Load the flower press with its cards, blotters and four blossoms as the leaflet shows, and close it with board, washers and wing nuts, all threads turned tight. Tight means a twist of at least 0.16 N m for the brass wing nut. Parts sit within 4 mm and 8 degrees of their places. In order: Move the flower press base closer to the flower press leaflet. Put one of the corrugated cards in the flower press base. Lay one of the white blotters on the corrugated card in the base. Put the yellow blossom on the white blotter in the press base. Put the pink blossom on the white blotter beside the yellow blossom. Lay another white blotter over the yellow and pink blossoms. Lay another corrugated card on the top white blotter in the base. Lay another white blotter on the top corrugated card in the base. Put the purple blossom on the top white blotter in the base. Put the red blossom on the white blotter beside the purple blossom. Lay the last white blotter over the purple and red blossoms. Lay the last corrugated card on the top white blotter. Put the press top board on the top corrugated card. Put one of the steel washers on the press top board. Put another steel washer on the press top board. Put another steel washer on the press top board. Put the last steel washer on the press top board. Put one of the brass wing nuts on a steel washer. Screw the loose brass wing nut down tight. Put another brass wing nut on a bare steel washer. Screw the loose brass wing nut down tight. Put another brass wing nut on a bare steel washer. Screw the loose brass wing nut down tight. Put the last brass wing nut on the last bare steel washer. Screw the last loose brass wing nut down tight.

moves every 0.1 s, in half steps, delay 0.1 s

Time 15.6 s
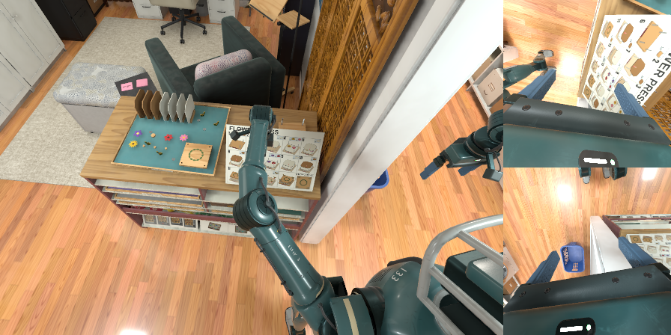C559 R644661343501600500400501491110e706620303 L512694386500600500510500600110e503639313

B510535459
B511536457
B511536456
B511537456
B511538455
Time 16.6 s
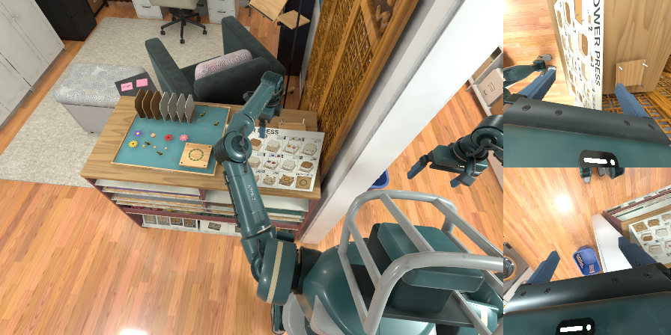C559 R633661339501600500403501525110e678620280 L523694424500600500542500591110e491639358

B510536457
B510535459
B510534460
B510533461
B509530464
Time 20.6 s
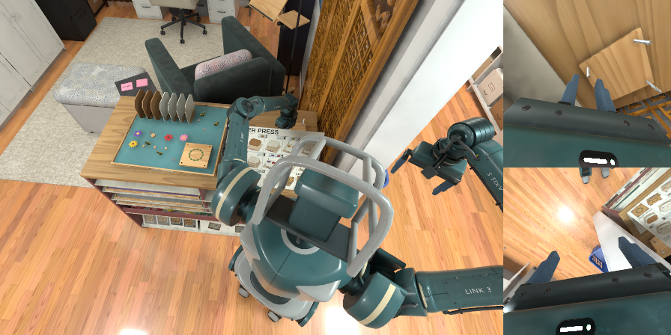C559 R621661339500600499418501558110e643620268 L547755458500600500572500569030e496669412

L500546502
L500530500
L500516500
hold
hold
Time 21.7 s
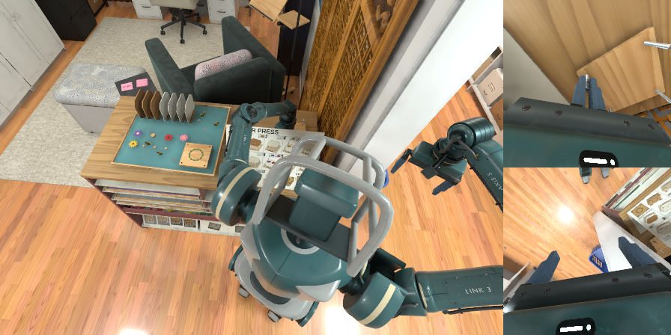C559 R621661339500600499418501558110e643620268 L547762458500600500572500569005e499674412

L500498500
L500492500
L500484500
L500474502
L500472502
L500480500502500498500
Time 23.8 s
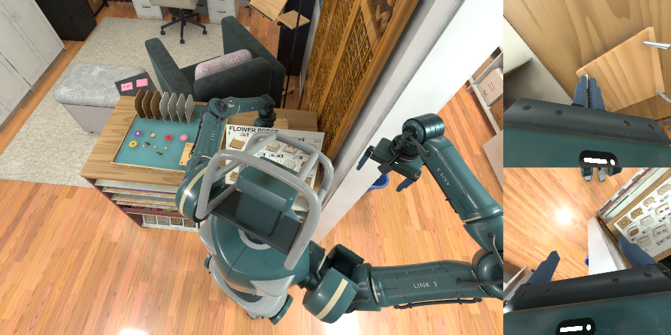C559 R592661342500600499419501558110e613620271 L517757461500600500572500569005e467670415

B479536499
B479536499
B480536500
B480534500
B481532500
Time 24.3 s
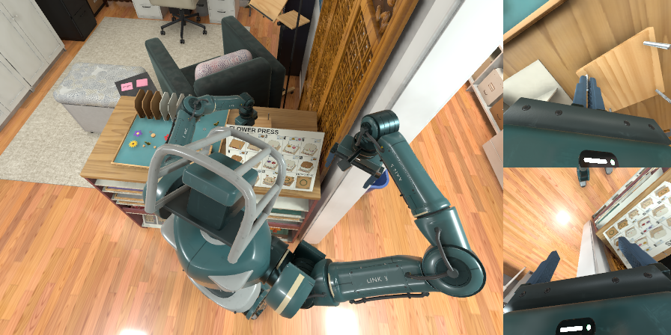C559 R569661345501600499419501558110e591620274 L495757464500600500573500569005e444670418

B483530500
B485527500
B487523499
B489520499
B491516500
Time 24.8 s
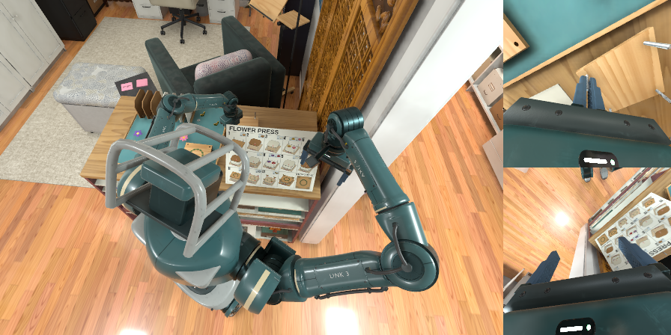C559 R552661346501600499419501558110e574620275 L479757466500600500573500569005e428670420

B493511500
B496507500
hold
hold
hold
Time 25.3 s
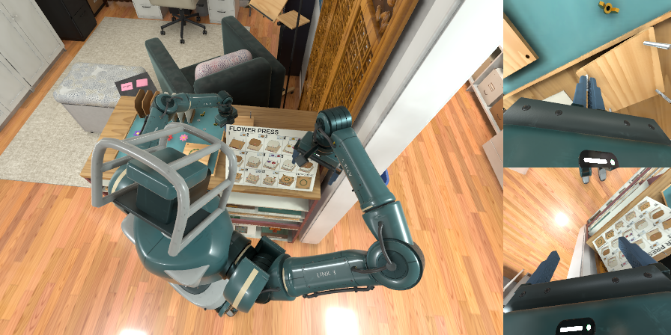C559 R549661347500600499419501558110e570620276 L475757466500600500573500569005e424670420

hold
hold
hold
hold
L495500474502506500500
L493500450502512500500e456490502
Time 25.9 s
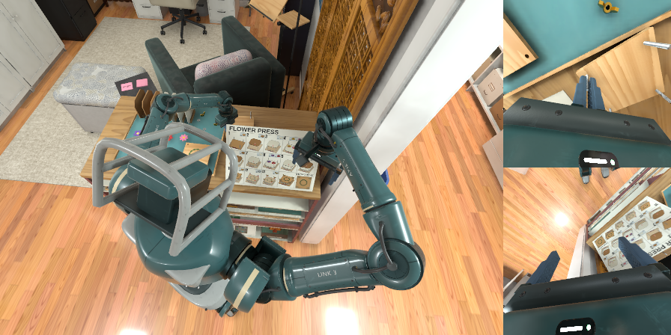C559 R549661347500600499419501558110e570620276 L475757465500600500573500568005e423669420

L492502447500514498500
L493506452500512498500
L496516470
L497520486500502498500
L499516496
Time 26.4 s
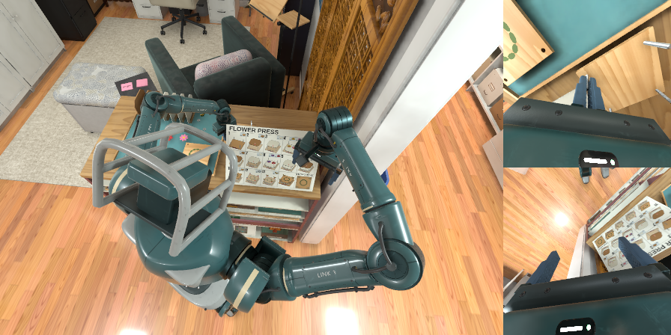C559 R549661347500600499419501558110e570620276 L473760454500600500579500561005e416669420

L500510500500500500525
hold
hold
hold
hold
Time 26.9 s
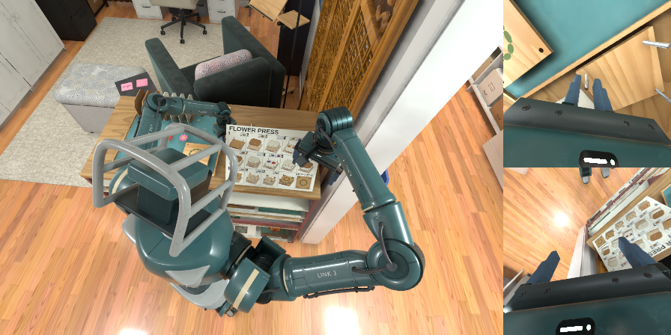C559 R549661347500600499419501558110e570620276 L473762453500600500579500561030e416670420

hold
hold
hold
L500466500
L500434498500504498500
L496430489500514492500
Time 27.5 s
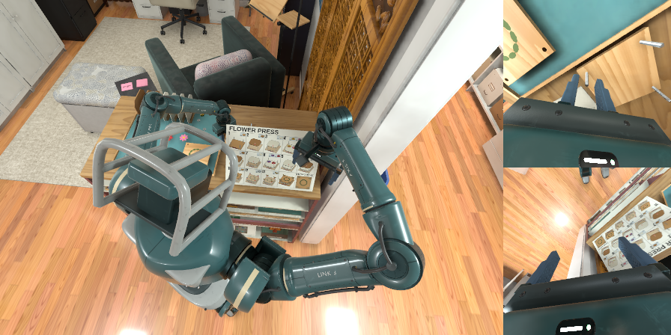C559 R549661347500600499419501558110e570620276 L473755453501600500580499560030e414666420

L492442479499526484500
L485456474499538476500
L476470470502544467500
L464478472505544462500
L451478477507542460500
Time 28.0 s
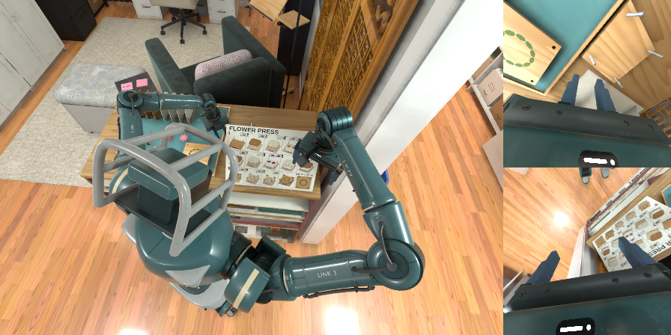C559 R549661347500600499419501558110e570620276 L467744446526597497593476529030e390665415

L436478486511540459500
L424480494516534456500
L411484503522528457500
L402486510525520461500
L398488519528512466500
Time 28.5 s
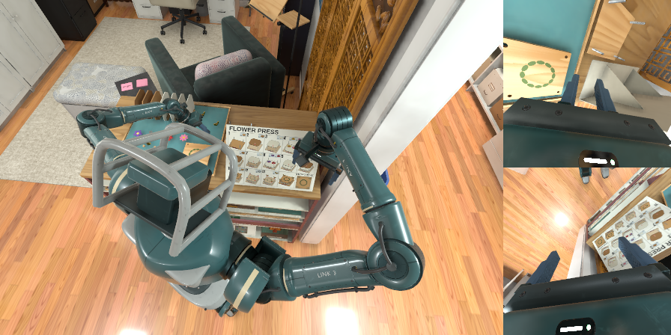C559 R549661347500600499419501558110e570620276 L445738445561579500579439495030e361671395

L397492526531504472500
L398496531532498478500
L397500538536494485500e466512439
L398504542537490491500e474522448
L401506547536486497500
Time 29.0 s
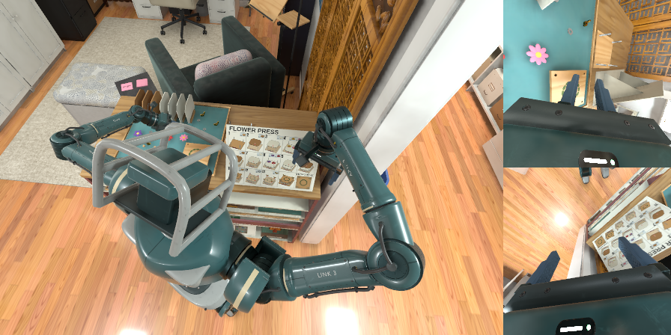C559 R549661347500600499419501558110e570620276 L416737455574562525567430475030e349675376

L400510552538480505500
L399514558539476513500
L400518562539474523500
L404520565537472532500e498518488
L416524563533472536500e503508504
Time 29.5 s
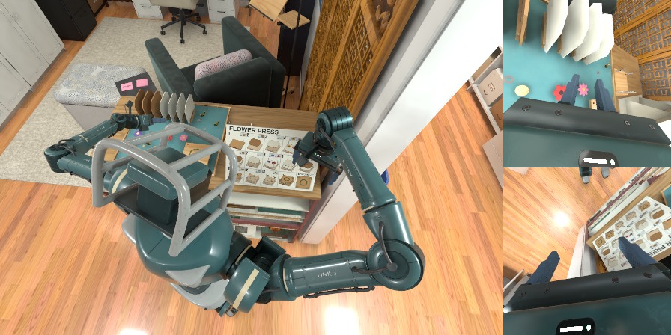C559 R549661347500600499419501558110e570620276 L389742471555557561583453470030e346680369

L426524563530472541500e508492523
L443522555522476543500
L458520549518480541500
L473518540515482534500
L483516530511486524500
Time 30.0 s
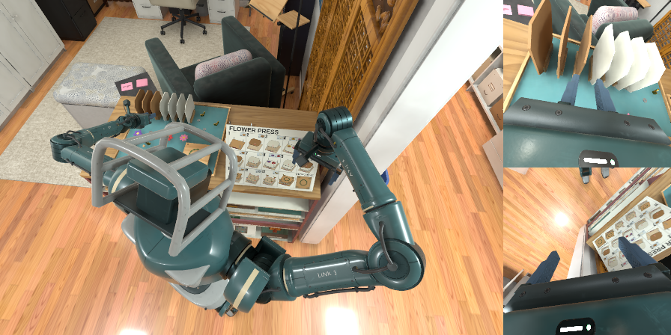C559 R549661347500600499419501558110e570619276 L373747485518555582598492483030e351673380

L491514516505492515500
hold
L500500502500500502500
hold
hold
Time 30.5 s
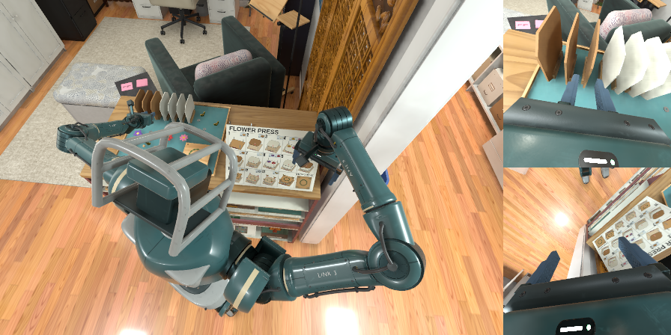C559 R549661347500600499419501558110e570619276 L372749487512554584599500486030e353672384

L503510507498500500500
L508522521
L508526531498500500500
L506522533
L504516522
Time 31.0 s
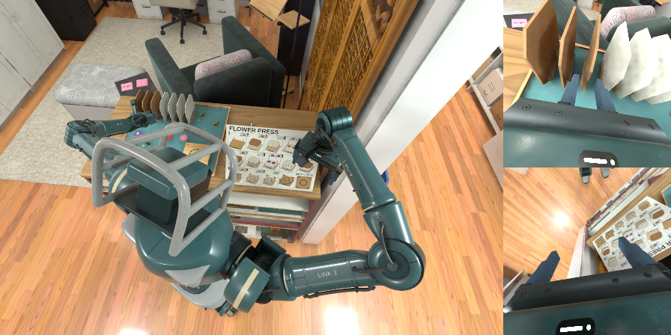C559 R549661347500600499419501558110e570619276 L374753493511555583599500486030e358673392

L502510510
L499504504
hold
hold
L500500500500500500470
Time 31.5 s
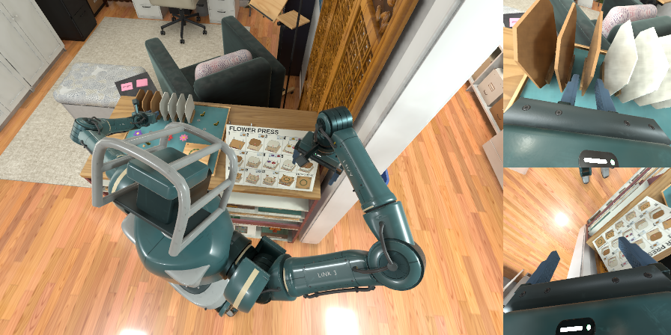C559 R549661347500600499419501558110e570619276 L374755495511555583599500486030e360674394

hold
hold
hold
hold
hold
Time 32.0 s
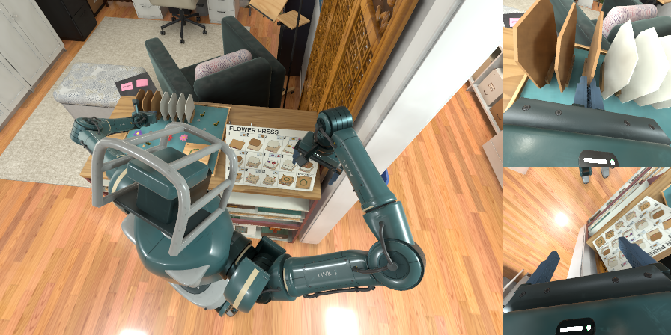C559 R549661347500600499419501558110e570619276 L373755495511555583599500487003e360674394

hold
hold
hold
L500482500
L500464500
L500454500500500500500
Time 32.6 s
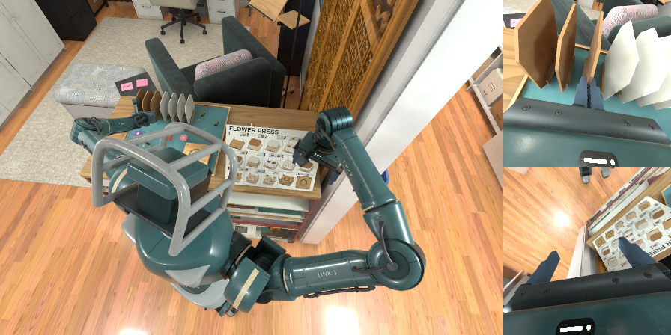C559 R549661347500600499419501558110e570619276 L373752495511555583599500487003e358673392

L500454500
L500458500
L500458500
L500458500
L500452500
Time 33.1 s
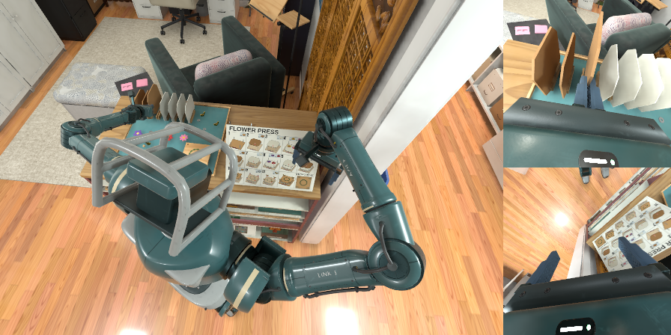C559 R549661347500600499419501558110e570619276 L373740495511555583599500487003e354669387

L500434500
L500418502
L507406503
L515402503500500498500e497454482
L542416506499498492500
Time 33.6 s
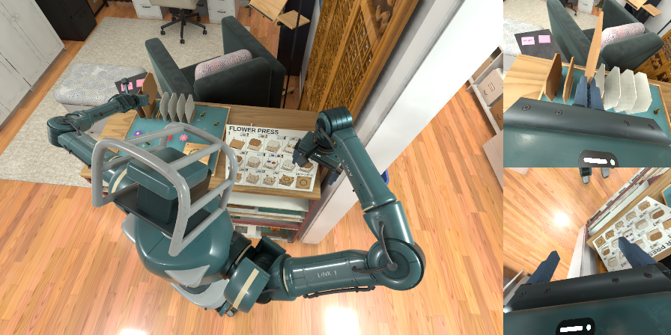C559 R549661347500600499419501558110e570620276 L374720495511555583599500487003e353657382

L573438509495496487500
L594458511495492483500
L599470508496492480500
L602480503498492478500
L605490496497492474500
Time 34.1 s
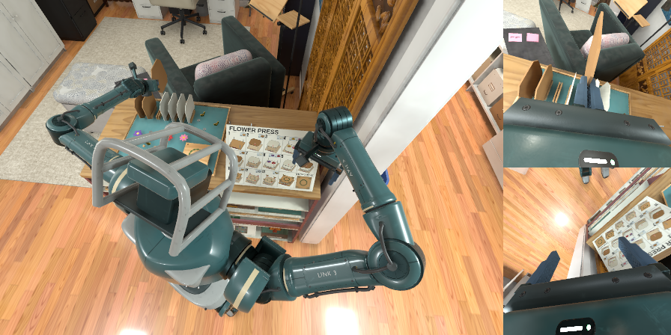C559 R549661347500600499419501558110e570620276 L396706497514557581599485493003e355663387

L606500490497492472500
L605510486496494470500
L603518483496494470500
L601522477496494468500
L598528469496494466500
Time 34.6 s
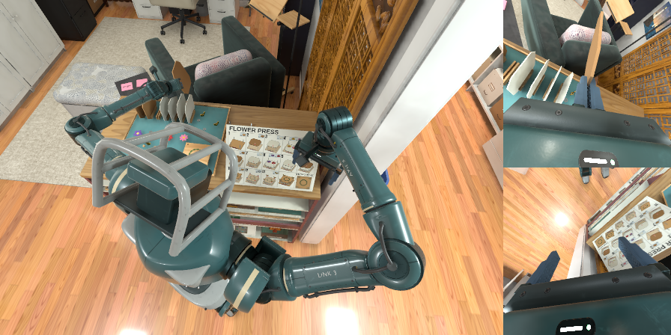C559 R549661347500600499419501558110e570620276 L428708492525554580590456502003e361674395

L595534466493496465500
L595538462491496463500
L592540458491496461500
L587540455491496461500
L584542451488496459500
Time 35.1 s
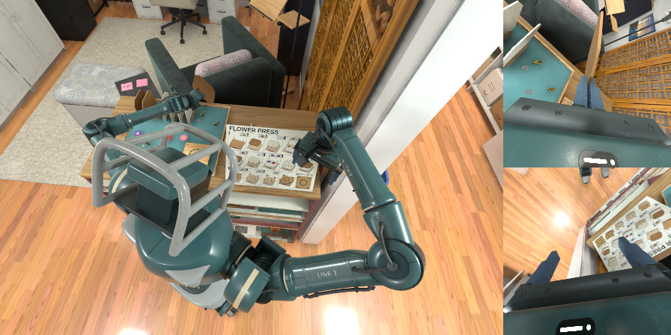C559 R549661347500600499419501558110e570620276 L454719481540548578568428510003e368686399

L582546448488496458500
L577548447486496458500
L575548443484496456500
L572550442484496456500
L565550443482496457500
